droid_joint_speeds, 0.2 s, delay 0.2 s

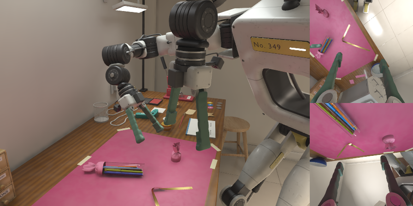R joints 106 41 -79 89 -74 27 14, 538 -165 911, -26 60 -75, -83 -53 -14, 124. L joints 145 13 -105 90 -81 24 166, 579 101 1051, 0 0 -100, 0 100 0, 124. Torso joints 410. Camera 870 501 1296, -43 -83 -34, -89 45 2

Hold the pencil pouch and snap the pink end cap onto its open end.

[0.34, -0.28, -0.41, -0.11, -0.01, -0.15, -0.17, 0.00, 0.00, 0.00, 0.00, 0.00, 0.00, 0.00, 0.00, 0.00, -0.001]
